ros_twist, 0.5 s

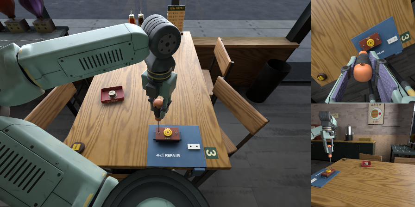R 539 -10 206, 0 0 -100, -49 -87 0, 30. Base. Head 0 50. Camera 233 0 597, 64 0 -77, 0 -100 0

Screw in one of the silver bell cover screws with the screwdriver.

twist: {linear: {x: -0.004, y: -0.002, z: -0.004}, angular: {x: 0.00, y: 0.01, z: 2.18}}
gripper: {position: 0.022}
cmd_vel: {linear: {x: 0.000, y: 0.000}, angular: {z: 0.000}}
head: {pan: 0.00, tilt: 0.00}
